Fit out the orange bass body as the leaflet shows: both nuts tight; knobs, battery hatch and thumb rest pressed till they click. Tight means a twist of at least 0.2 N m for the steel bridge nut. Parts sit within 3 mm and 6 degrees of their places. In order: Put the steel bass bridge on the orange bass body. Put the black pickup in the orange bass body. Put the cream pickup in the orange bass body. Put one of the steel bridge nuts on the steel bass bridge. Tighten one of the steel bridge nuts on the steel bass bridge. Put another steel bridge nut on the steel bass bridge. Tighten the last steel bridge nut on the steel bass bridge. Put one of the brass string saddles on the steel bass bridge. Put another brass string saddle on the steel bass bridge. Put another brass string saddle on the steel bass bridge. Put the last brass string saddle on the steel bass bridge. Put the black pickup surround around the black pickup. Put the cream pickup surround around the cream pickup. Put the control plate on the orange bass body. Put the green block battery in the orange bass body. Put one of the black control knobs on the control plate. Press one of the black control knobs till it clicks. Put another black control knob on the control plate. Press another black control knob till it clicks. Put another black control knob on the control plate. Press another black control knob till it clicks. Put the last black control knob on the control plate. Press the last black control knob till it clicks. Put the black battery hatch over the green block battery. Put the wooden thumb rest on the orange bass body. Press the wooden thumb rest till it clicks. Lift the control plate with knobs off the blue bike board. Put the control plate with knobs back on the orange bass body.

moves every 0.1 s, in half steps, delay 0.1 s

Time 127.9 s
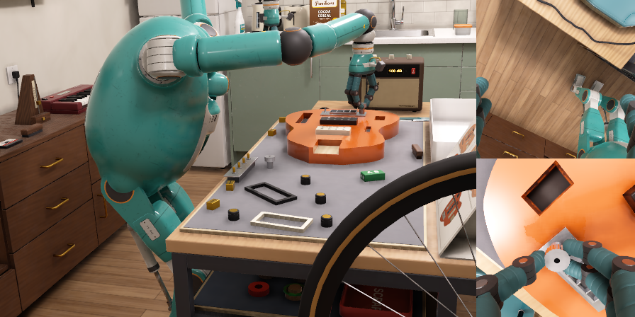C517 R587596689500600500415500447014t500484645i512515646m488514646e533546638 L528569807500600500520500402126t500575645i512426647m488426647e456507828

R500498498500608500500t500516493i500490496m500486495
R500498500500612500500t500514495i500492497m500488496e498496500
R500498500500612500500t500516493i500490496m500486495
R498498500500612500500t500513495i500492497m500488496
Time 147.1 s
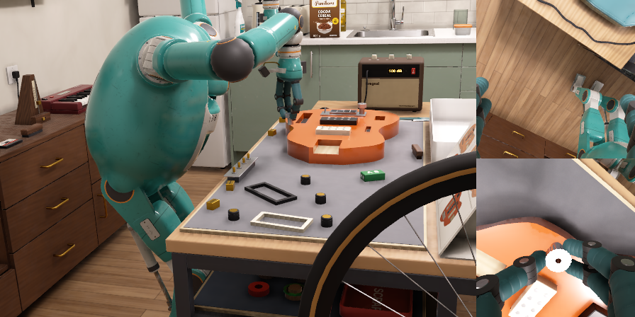C517 R532589645499600500446499584014t500484645i512515647m488516646e502546581 L528569807500600500520500402126t500575645i512426647m488426647e456507828

R536488582500404500500e571486567
R536490584502404500500e563482568
R538494586502406500500e557484570
R541492589502406498500e558490580
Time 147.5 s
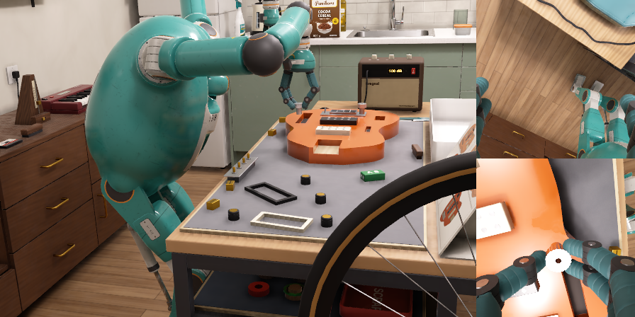C517 R540587663499600500404499529014t500484645i512515647m488516646e516542596 L528569807500600500520500402126t500575645i512426647m488426647e456507828

R545494597500406498500e558500592
R548498602500410500500e551486598
R552502603502432500500e541480600
R553510595502458498500e532490593
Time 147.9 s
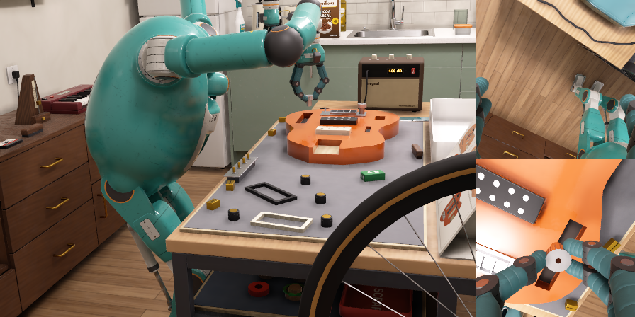C517 R550586684499600500407499464014t500484645i512515647m488516646e527540617 L528569807500600500520500402126t500575645i512426647m488426647e456507828

R543516569502480498500e521502569
R531520539e513512542
R517514515
hold
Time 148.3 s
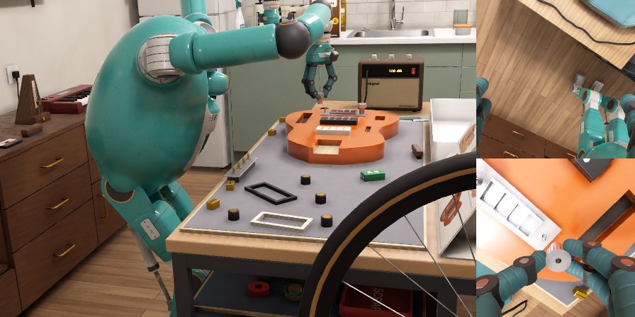C517 R558589697499600500413499452014t500484645i512515647m488516646e531541628 L528569807500600500520500402126t500575645i512426647m488426647e456507828

hold
hold
hold
R504504499
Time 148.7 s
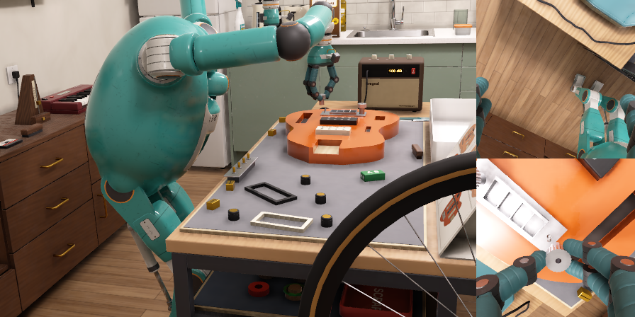C517 R558590697500600500412500452014t500484645i512515647m488516646e531541628 L528569807500600500520500402126t500575645i512426647m488426647e456507828

R508506500
R510506500
R510506500
R510506498
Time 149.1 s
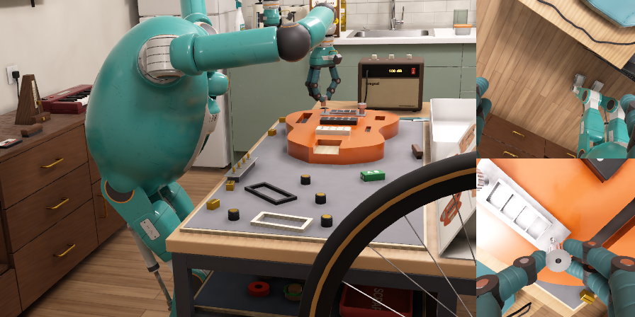C517 R560591697500600500412500452014t500484645i512515647m488516646e531542628 L528569807500600500520500402126t500575645i512426647m488426647e456507828

R506508499
R502510500
R500512500
R500512500
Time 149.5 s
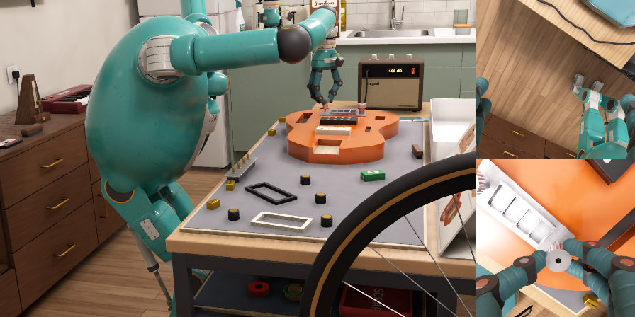C517 R561593697500600500412500452014t500484645i512515647m488516646e531543628 L528569807500600500520500402126t500575645i512426647m488426647e456507828

R500512502
R500510502
R502510500
hold
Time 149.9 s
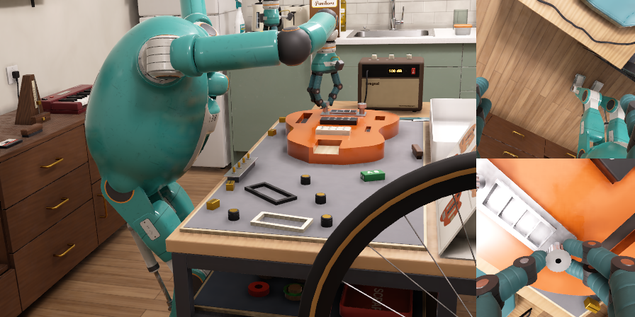C517 R561595697500600500412500452014t500484645i512515647m488516646e531544628 L528569807500600500520500402126t500575645i512426647m488426647e456507828

R500500500
hold
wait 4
R500500500500548498500
R500500500500598498500t500517492i500485494m500488496
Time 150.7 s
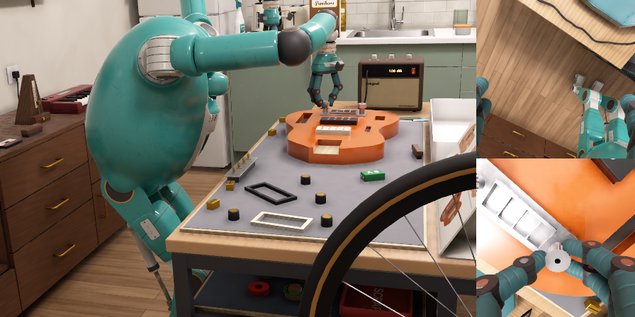C517 R561595697500600500407500464014t500484645i512515647m488515646e531545628 L528569807500600500520500402126t500575645i512426647m488426647e456507828

R500500500500618500500t500518492
R498500500500618500500e500492500
R498498502500620500500
R498498502502620498500
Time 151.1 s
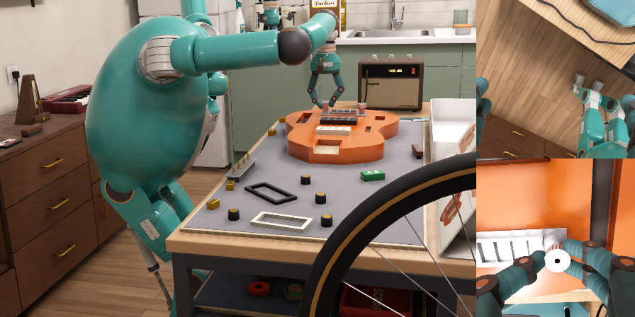C517 R561595697500600499412500548013t500484645i512514646m488515646e531544628 L528569807500600500520500402126t500575645i512426647m488426647e456507828

R498498502502620498500
R498498502502620500500e498494498
R501498504502620500500
R501498504502620500500
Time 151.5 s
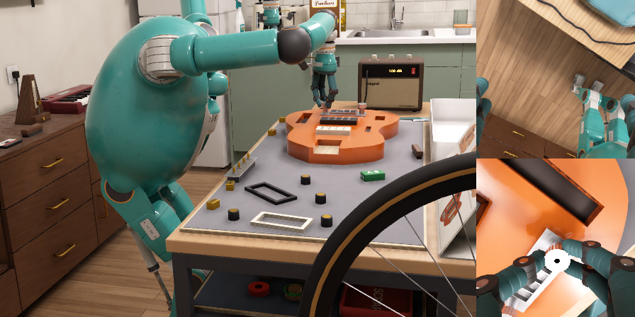C517 R561595696500600499481501598013t500484645i512514646m488515646e531543628 L528569807500600500520500402126t500575645i512426647m488426647e456507828

R501498504502620500500e500494500
R501498504502620500500
R501498504502620498500
R503498504502620498500e500492502
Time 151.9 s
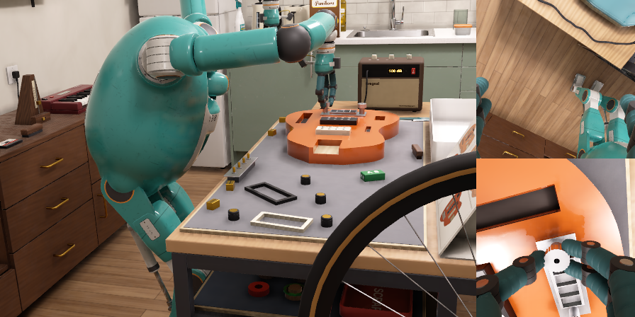C517 R560595697500600499564500577013t500483645i512514646m488514646e531542628 L528569807500600500520500402126t500575645i512426647m488426647e456507828

R503498504502620500500
R502498502502620500500
R504498501502620500500e498490500
R504500501502620500500t500519491
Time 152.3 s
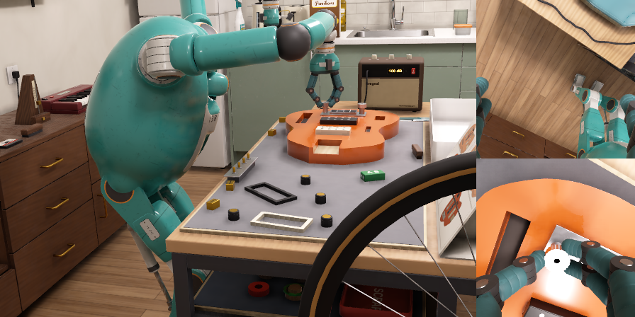C517 R560595697500600500600500500013t500483645i512514646m488514646e531541628 L528569807500600500520500402126t500575645i512426647m488426647e456507828

R504500501500620498500
R504500501500620498500
R504498499502620500500e500490500
R504500499502620500500t500515494i500489496m500492497
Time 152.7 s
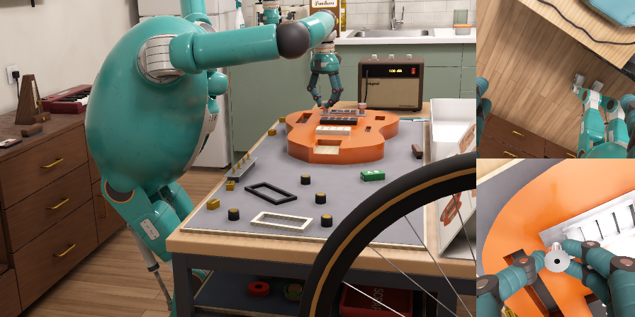C517 R560595697500600500564500423013t500484645i512514646m488515646e531540628 L528569807500600500520500402126t500575645i512426647m488426647e456507828

R502500500500620500500t500505498i500496499m500497499
R502500500500612498500t500499500i500501500m500501500
R502500498500568500500t500498500i500502500m500502500
R502500498500512500500t500497500i500503500m500503500
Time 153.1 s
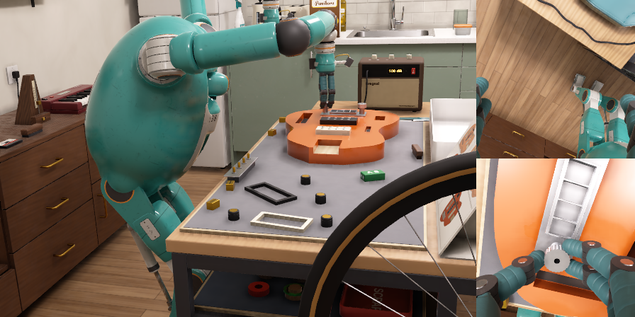C517 R561595697500600499496499400017t500481646i512516647m488516646e531539628 L528569807500600500520500402126t500575645i512426647m488426647e456507828

R500500500500450500500t500496500i500504500m500504500e500500500
R500500500500404500500t500493500i500508500m500508500
R500500500500384500500
R500502500498380500500t500497500e500504500
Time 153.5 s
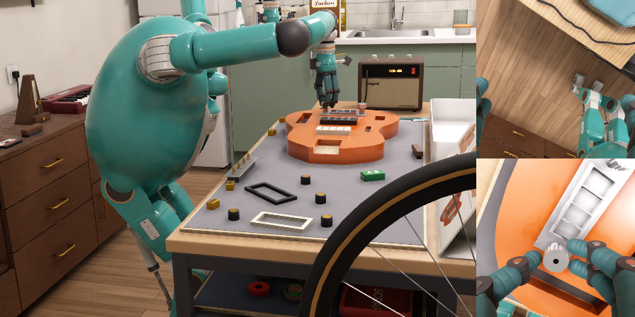C517 R561595697500600500551500414030t500475646i512522647m488523646e531540628 L528569807500600500520500402126t500575645i512426647m488426647e456507828

R500500500498378500500
R500498500500378500500
R500500500500380502500
R500500500498380500500e500502502
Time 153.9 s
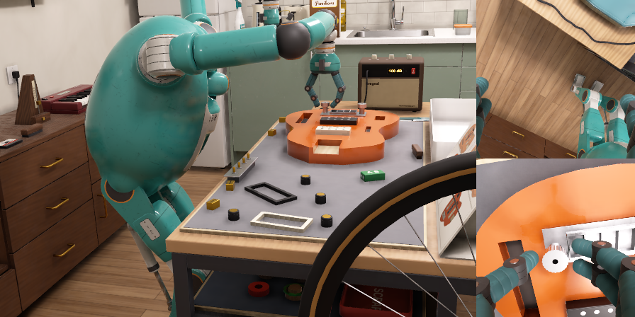C517 R561595697500600500599500486033t500474646i512524647m488525646e531541628 L528569807500600500520500402126t500575645i512426647m488426647e456507828

R500500500498380500500
R500500500498380500500
R500502500498380500500
R500500500500380500500e500498498
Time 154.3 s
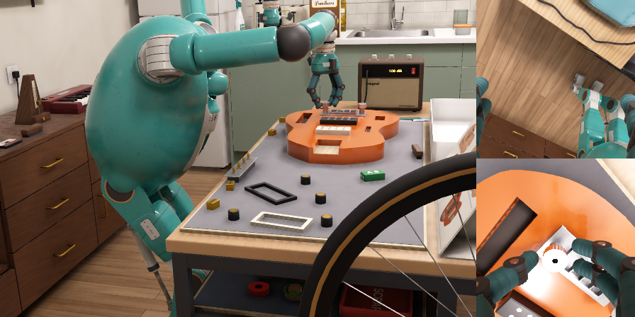C517 R561595697501600499574500567033t500474646i512524647m488525646e531543628 L528569807500600500520500402126t500575645i512426647m488426647e456507828

R500500500500380502500
R500498500498380500500
R500500500498380500500
R500500500498380500500
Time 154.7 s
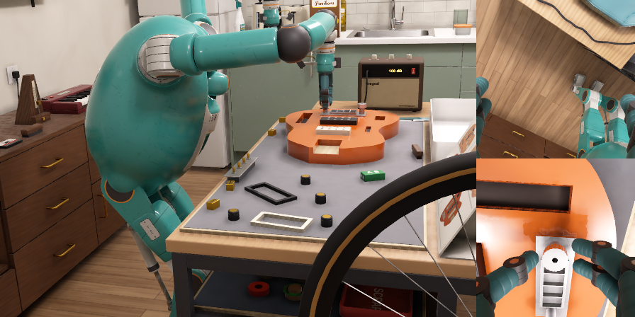C517 R561595697500600499495501600033t500474646i512524647m488525646e531543628 L528569807500600500520500402126t500575645i512426647m488426647e456507828

R500500500498380500500e500502500
R500500500500380500500
R500500500500380500500
R500500500498380500500t500505500i500495500m500497501
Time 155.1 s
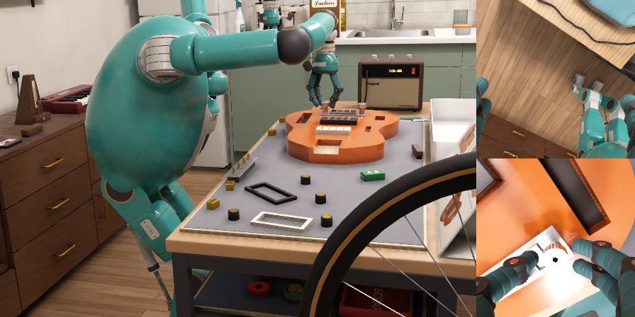C517 R561595697500600500419500559033t500474646i512524647m488525646e531544628 L528569807500600500520500402126t500575645i512426647m488426647e456507828

R500500500498378500500t500506500m500496501e500498502
R500500500498380500500t500506500i500495500m500495500
R500500500498380500500t500506500i500495500m500494500
R500500500498380500500t500506500i500495500m500494500
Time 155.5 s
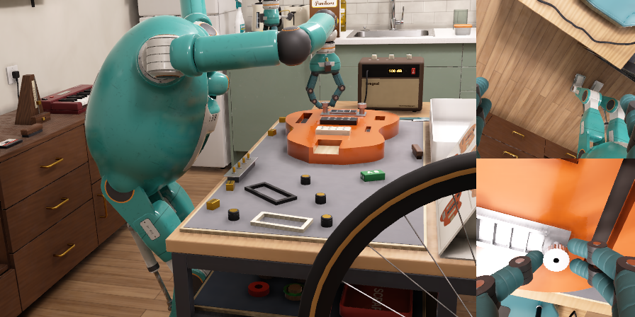C517 R561595697501600499403500475022t500480646i512519647m488520647e531545628 L528569807500600500520500402126t500575645i512426647m488426647e456507828

R500500500498380502500t500501500i500495500m500494500e500500500
R498500500500386502500t500500499i500497500m500494500
R498500500500428500500t500504498i500499499m500499499
R500500500500474498500t500512496i500494498m500495498
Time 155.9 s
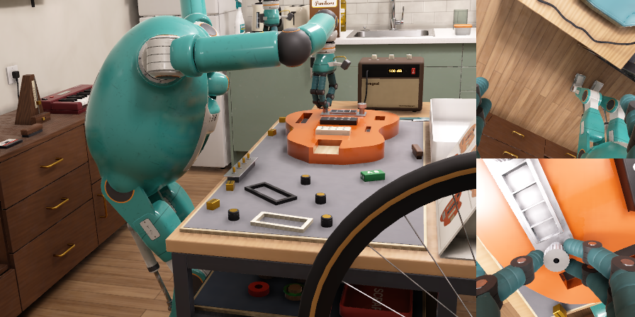C517 R560595697500600500446500416018t500481646i512516647m488515647e531545628 L528569807500600500520500402126t500575645i512426647m488426647e456507828

R502500500t500519493i500488495m500491496
R502498500500500500500t500522491i500485494m500486495
Ri500485494m500486494
R500498498500508500500
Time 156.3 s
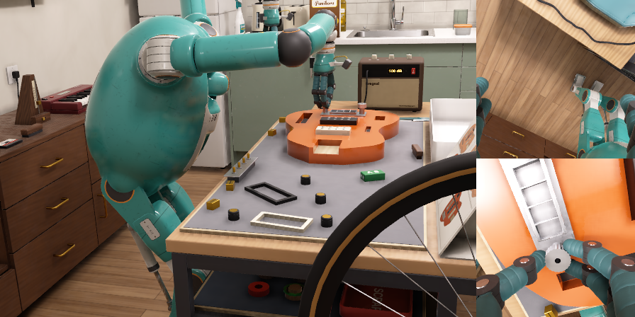C517 R561595697500600500448500415014t500484645i512515647m488515647e531545629 L528569807500600500520500402126t500575645i512426647m488426647e456507828

R500498498500546502500t500519491
R499498496500588502500i500485494
R499498496500610500500e499492496
R500498498500614500500
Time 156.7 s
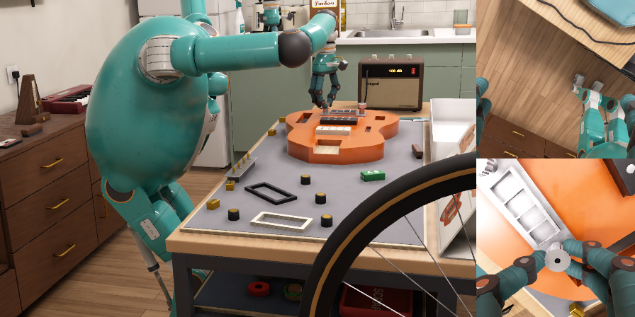C517 R561596697500600500412500452013t500484645i512515646m488515646e531545629 L528569807500600500520500402126t500575645i512426647m488426647e456507828

R498498498500614500500
R498496498500614500500
R498496498500614500500e497492495
R496496499502614500500
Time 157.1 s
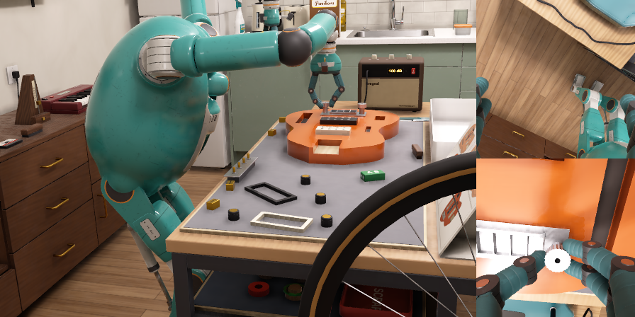C517 R561596697499600500405500533013t500484645i512515646m488515646e531544628 L528569807500600500520500402126t500575645i512426647m488426647e456507828

R496496499502614500500
R498498500500614500500e500492500
R498496500500614500500
R498496502500614500500
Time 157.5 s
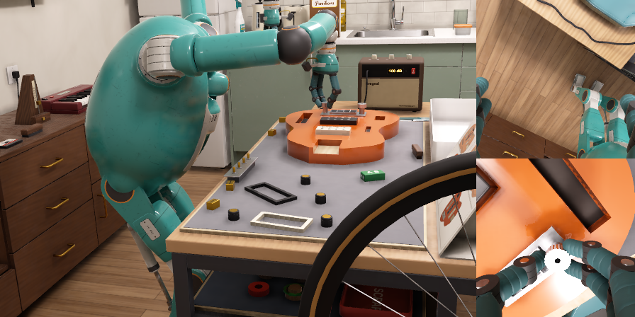C517 R561596696500600500461500592013t500484645i512515646m488515646e531543628 L528569807500600500520500402126t500575645i512426647m488426647e456507828

R498498502502612500500t500514495i500489496m500491497
R498498502502612500500e500492502
R498496502500612500500t500516493i500488495m500489496
R500498502500612500500t500518492i500487495m500488495
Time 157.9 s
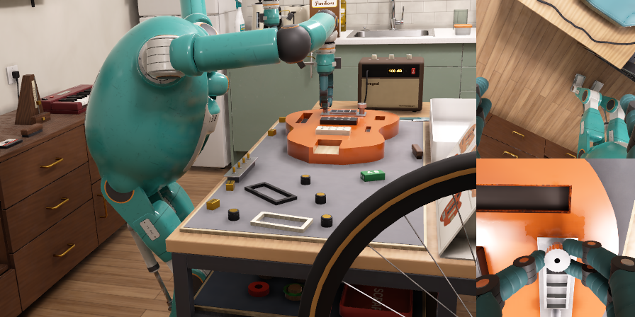C517 R560595696499600500541501591014t500483646i512515646m488515646e531542628 L528569807500600500520500402126t500575645i512426647m488426647e456507828

R500498502500614500500t500520491i500485494m500486495
R500498502502614500500e498488498
R502498502502612498500
R502498502500612498500
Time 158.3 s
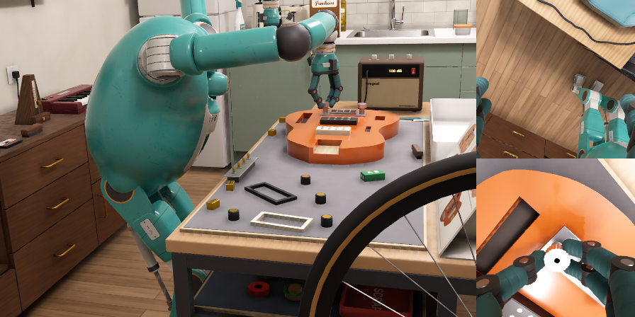C517 R560596697500600500595500532013t500483646i512514646m488514647e531541628 L528569807500600500520500402126t500575645i512426647m488426647e456507828

R502498502500612500500
R502498500500614500500
R502498500500614500500e500492500
R502498500500612500500
